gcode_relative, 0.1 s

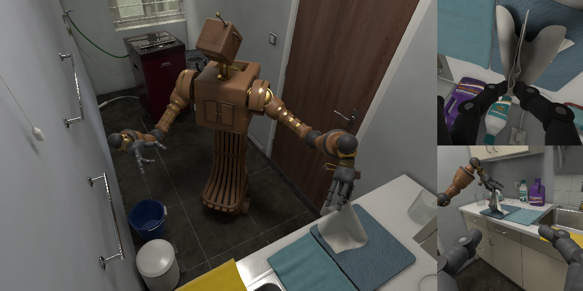R 650 -118 1228, 9 100 0, 100 -9 0, 70, tips 0 -44 145, 23 102 129, 0 43 147, -23 103 129. L 575 683 1149, 41 24 -88, -79 58 -21, 0, tips 0 11 146, 23 -90 139, 0 -5 148, -23 -90 139. Camera 1314 395 1998, -70 -24 -67, -32 95 -1

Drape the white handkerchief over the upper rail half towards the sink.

T1 G91 G1 X0.0 Y0.0 Z0.0 A0.0 B0.0 C0.0 S69.9
T2 G91 G1 X6.8 Y-17.1 Z16.8 A-1.4 B-3.4 C2.5 S0.3
T2 M100 (index) 0.0 2.8 1.6
T2 M100 (ring) 0.0 2.8 1.7
